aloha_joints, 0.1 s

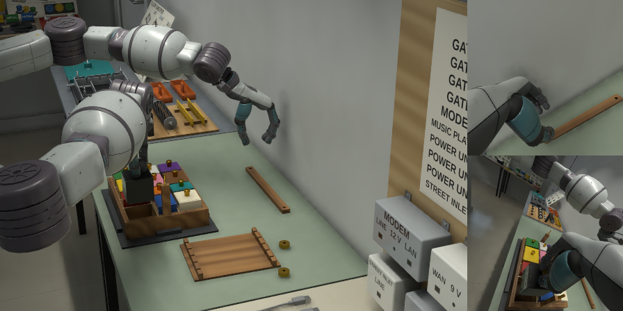R joints 131 59 -92 121 103 -51 -9, 617 -97 1027, 2 7 -100, 35 93 7, 6, tips 22 44 153, 34 71 154, 9 69 154. L joints 129 24 -100 70 70 -61 53, 986 72 983, 0 0 -100, -100 0 0, 41, tips 22 -27 153, 34 -89 154, 9 -88 155. Torso joints 376. Base. Camera 363 -1605 1708, 29 87 -40, 95 -32 -2
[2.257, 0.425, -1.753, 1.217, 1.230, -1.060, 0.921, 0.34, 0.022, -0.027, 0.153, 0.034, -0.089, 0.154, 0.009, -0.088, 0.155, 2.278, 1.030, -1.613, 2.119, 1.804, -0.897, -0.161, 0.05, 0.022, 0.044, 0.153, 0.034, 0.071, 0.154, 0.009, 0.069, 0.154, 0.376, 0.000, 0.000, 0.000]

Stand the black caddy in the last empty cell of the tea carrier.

[2.257, 0.425, -1.753, 1.218, 1.231, -1.061, 0.921, 0.35, 0.022, -0.027, 0.154, 0.034, -0.089, 0.154, 0.009, -0.089, 0.155, 2.264, 1.033, -1.623, 2.124, 1.785, -0.881, -0.161, 0.00, 0.022, 0.048, 0.152, 0.034, 0.069, 0.153, 0.009, 0.067, 0.153, 0.375, 0.000, 0.000, 0.000]
